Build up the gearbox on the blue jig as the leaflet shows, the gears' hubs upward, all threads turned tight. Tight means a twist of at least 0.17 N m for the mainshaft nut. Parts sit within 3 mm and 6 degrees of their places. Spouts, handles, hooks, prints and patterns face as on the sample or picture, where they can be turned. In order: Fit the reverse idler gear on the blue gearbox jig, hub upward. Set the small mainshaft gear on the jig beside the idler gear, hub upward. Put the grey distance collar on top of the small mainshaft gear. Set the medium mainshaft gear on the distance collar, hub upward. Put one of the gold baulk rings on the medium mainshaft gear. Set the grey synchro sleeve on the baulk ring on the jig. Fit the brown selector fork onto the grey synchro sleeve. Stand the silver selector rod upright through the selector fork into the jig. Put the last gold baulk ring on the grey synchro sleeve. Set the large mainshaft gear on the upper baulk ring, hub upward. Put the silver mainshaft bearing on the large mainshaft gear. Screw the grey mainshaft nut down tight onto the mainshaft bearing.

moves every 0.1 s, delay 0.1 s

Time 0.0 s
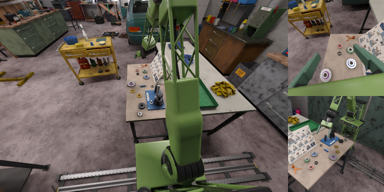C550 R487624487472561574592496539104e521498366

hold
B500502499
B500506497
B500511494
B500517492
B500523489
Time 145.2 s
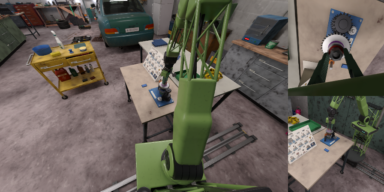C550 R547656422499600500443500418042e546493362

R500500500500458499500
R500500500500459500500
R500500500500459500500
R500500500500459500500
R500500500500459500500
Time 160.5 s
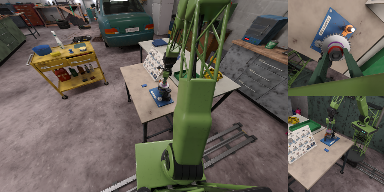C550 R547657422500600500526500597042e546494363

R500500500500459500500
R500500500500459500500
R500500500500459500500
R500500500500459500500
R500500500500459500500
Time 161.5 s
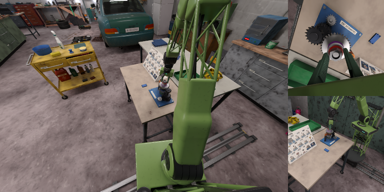C550 R547657422500600500404500528042e546494363

R500500500500460500500
R500500500501459500500
R500500500501459500500
R500500500500459500500
R500500500500459499500
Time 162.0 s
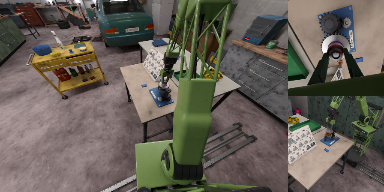C550 R547656422499600501411500454042e546494363

R500500500500459499500
R500500500500459500500
R500500500500459500500
R500500500500459500500
R500500500500459500500
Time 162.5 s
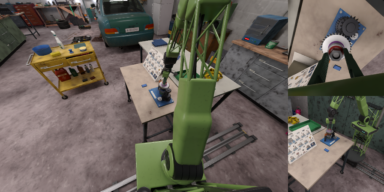C550 R547656422500600500476500403042e546494363

R500500500500459500500
R500500500500459500500
R500500500500459500500
R500500500500459500500
R500500500501460500500
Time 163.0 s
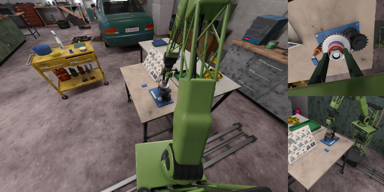C550 R547657422499600500543500410042e546494363

R500500500501471500500
R500500500500484499500
hold
R500500500500498500500
hold
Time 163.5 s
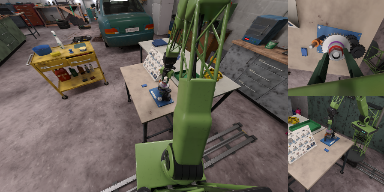C550 R547656422500600500573500432042e546494363

hold
R500500500500501500485
hold
hold
hold
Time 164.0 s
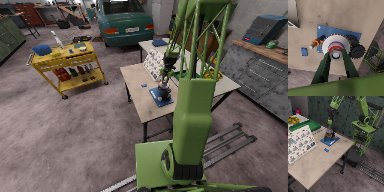C550 R547657422500600500573500432032e546494363

hold
hold
R500500500500501500495
R500500500500514500500
R500500500500530500500
R500500500500539500500
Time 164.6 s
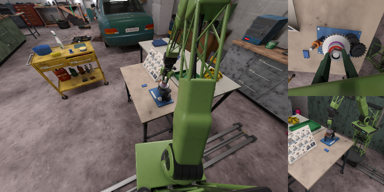C550 R547657422500600500562500422031e546494363

R500500500500541500500
R500500500500541501500
R500500500500540501500
R500500500500540500500
R499500500500541500500
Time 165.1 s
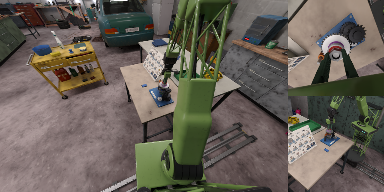C550 R547657422500600500484501401031e546494363

R499500500500541501500
R500500501500541501500
R500500501500541501500
R500500501500541501500
R499500501500541501500
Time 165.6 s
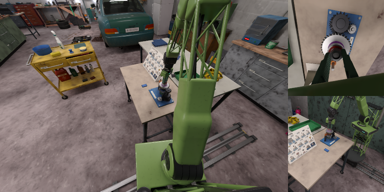C550 R547657422500600500425500434031e546494363

R499500501500541501500
R500500501500541501500
R500500501500541501500
R500500501500541501500
R500500501500541501500
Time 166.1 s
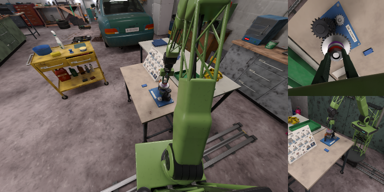C550 R547657422500600500401500513031e546494363

R500500501500541501500
R500500501501541501500
R500500501501541501500
R500500501500541501500
R500500501500541501500
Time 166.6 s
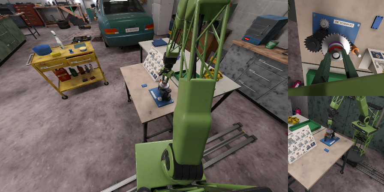C550 R547657422500600500432500573031e546494363

R500500501501541500500
R500500501500541500500
R500500501500541500500
R501500501501541500500
R501500501501541500500
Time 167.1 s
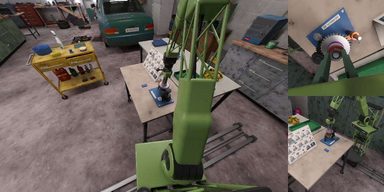C550 R547657422500600500502500600031e546494363

R500500500500541500500
R500500500500541500500
R500500500500541500500
R500500500500541500500
R500500500500541500500
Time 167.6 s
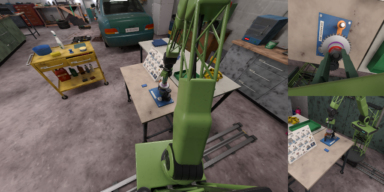C550 R547657422500600500571500570031e546494363

R500500500500538500500
R500500500500527500500
R500500500500514500511
hold
hold
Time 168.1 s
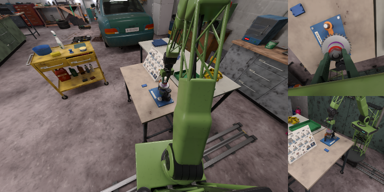C550 R547657422500600500596500528043e546494363

hold
R500500500500497500500
R500500500500483500500
R500500500500468500500
R500500500500461500500
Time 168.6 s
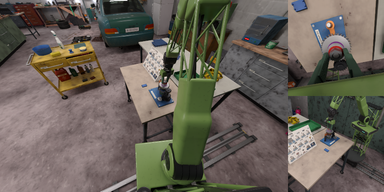C550 R547657422500600500586500550042e546494363

R500500500500459500500
R500500500500459500500
R500500500500459500500
R500500500500459500500
R500500500500459500500
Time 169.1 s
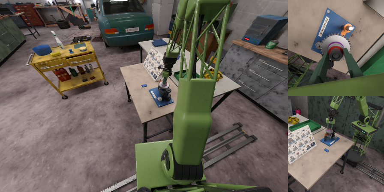C550 R547657422500600500534500594042e546494363

R500500500500459500500
R500500500500459500500
R500500500500459500500
R500500500500459500500
R500500500500459500500
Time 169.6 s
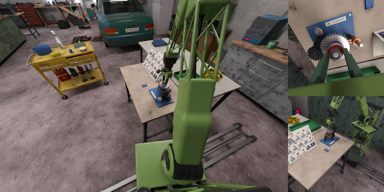C550 R547657422500600500459500591042e546494363

R500500500500459500500
R500500500500460500500
R500500500500460500500
R500500500500459500500
R500500500500459500500
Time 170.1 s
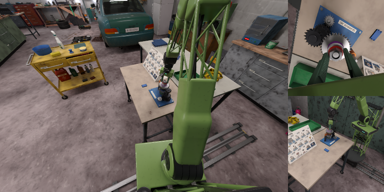C550 R547657422500600500405500530042e546494363

R500500500501459500500
R500500500501459500500
R500500500500459500500
R500500500500459499500
R500500500500459499500
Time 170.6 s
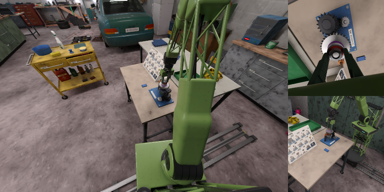C550 R547657422500600501411500455042e546494363

R500500500500459500500
R500500500500459500500
R500500500500459500500
R500500500500459500500
R501500500500459500500
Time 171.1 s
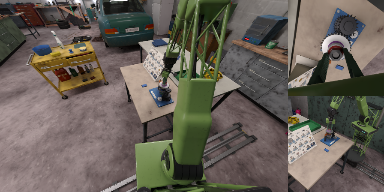C550 R547657422500600500467500405042e546494363

R500500500500459500500
R500500500500459500500
R500500500500459500500
R500500500501460500500
R500500500501460500500
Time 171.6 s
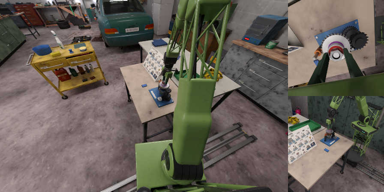C550 R547657422499600500542501409042e546494363

R500500500500463499500
R500500500500476499500
R500500500500489500500
R500500500500496500500
hold
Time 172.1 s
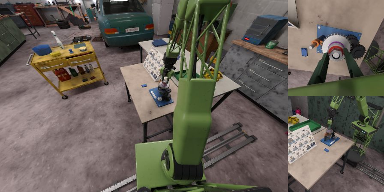C550 R547657422500600500573500432042e546494363

hold
hold
R500500500500500500485
hold
hold
hold
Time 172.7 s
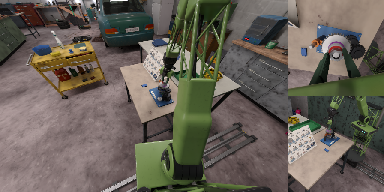C550 R547657422500600500574500432032e546494363

hold
R500500500500500500495
R500500500500505500500
R500500500500521500500
R500500500500535501500
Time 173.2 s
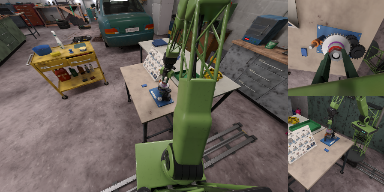C550 R547657422500600500569500427031e546494363

R500500500500540501500
R500500500500541500500
R500500500500541500500
R500500500500541501500
R500500500500541501500
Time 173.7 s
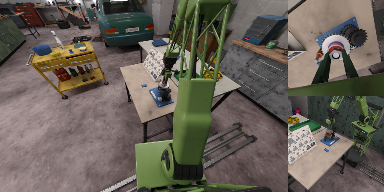C550 R547657422500600500500500400031e546494363

R500500500500541500500
R500500500500541500500
R500500501500541501500
R500500501500540501500
R500500501500541500500
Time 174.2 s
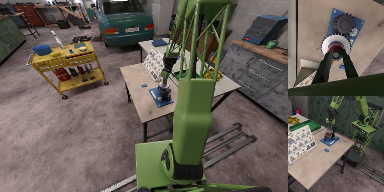C550 R547657422500600500431500428031e546494363

R500500501500541500500
R500500501500541501500
R500500501500541501500
R500500501500541501500
R500500501500541501500
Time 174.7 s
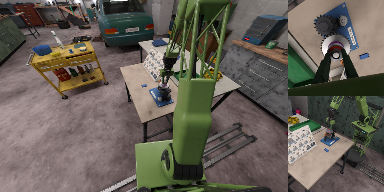C550 R547657422500600500401500489031e546494363

R500500501500541501500
R500500501500541501500
R500500501500541501500
R500500501501541500500
R500500501501541500500
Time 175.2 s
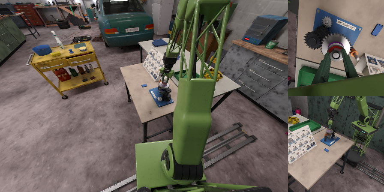C550 R547657422500600500421500561031e546494363

R500500501500540501500
R500500501500540500500
R500500501501541500500
R500500501501541500500
R500500501500541500500
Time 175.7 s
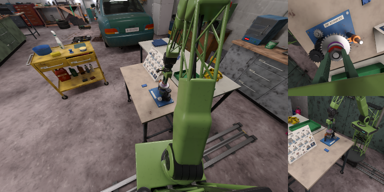C550 R547657422500600500493500600031e546494363

R500500501500541500500
R500500500501541500500
R500500500500541500500
R500500500500541500500
R500500500500541500500
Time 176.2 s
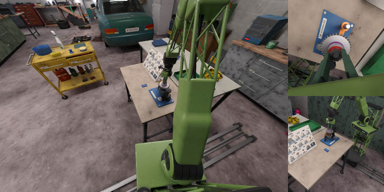C550 R547657422500600500558500581031e546494363

R500500500500541500500
R500500500500534500500
R500500500500521500500
R500500500500510500511
hold
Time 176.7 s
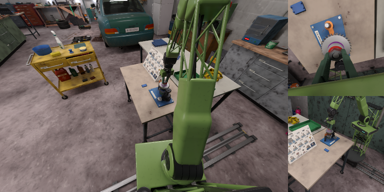C550 R547657422500600500595500530031e546494363

hold
hold
R500500500500492500500
R500500500500476500500
R500500500500464500500
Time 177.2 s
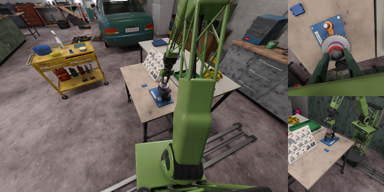C550 R547657422500600500595500532042e546494363

R500500500500460500500
R500500500500459500500
R500500500500459500500
R500500500500460500500
R500500500500460500500
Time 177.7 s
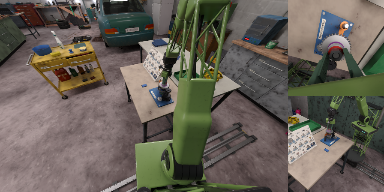C550 R547657422500600500543500590042e546494363

R500500500500459500500
R500500500500459500500
R500500500500460500500
R500500500500460500500
R500500500500459500500
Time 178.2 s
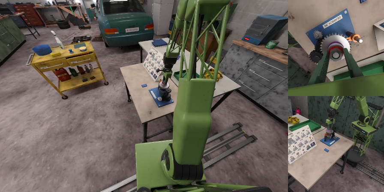C550 R547657422500600500476500597042e546494363

R500500500500461500500
R500500500500472500500
R500500500500485500500
hold
hold
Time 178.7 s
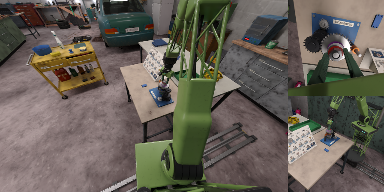C550 R547657422500600500427500569042e546494363

R500500500500500500482
hold
hold
hold
hold
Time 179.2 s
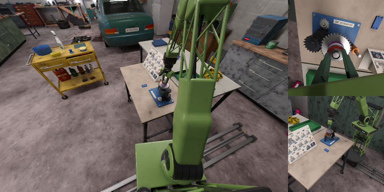C550 R547657422500600500426500568032e546494363

hold
R500500500500502500492
R500500500500515500500
R500500500500531500500
R500500500500539500500
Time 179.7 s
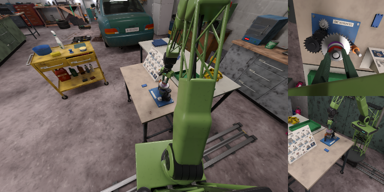C550 R547657422500600500433500574031e546494363

R500500500500540500500
R500500500500531500500
R500500500500515500500
hold
hold
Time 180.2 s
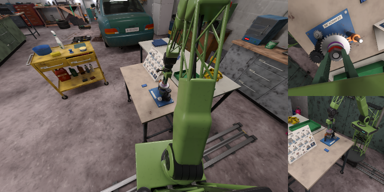C550 R547657422500600500484500599031e546494363

R500500500500505500500
R500500500500510500500
R500500500500511500500
R500500500500511500500
R500500500500512500500
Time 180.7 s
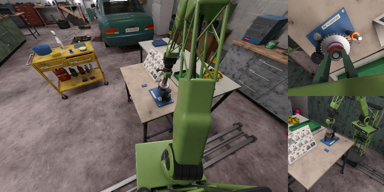C550 R547657422500600500495500600031e546494363

R500500500500512500500
R500500500500512500500
R500500500500512500500
R500500501500512500500
R500500501500512500500
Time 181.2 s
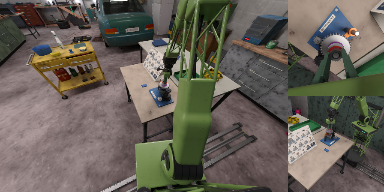C550 R547657422500600500519500598031e546494364

R500500501500512500500
R500500500500511500500
R500500501500509500500
R500500501500506500500
R500500500500500500500
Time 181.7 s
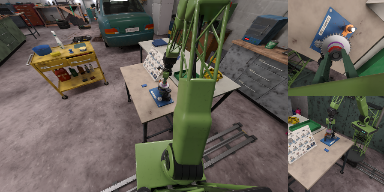C550 R547657422500600500534500594031e546494364

hold
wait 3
R500500500500504500500
R500500500500508500500
R500500500500509500500
hold
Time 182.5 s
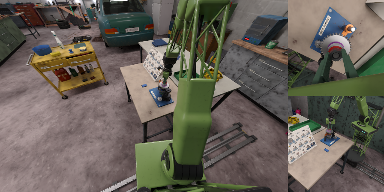C550 R547657422500600500536500593032e546494363

hold
R500500500500504500514
hold
hold
hold
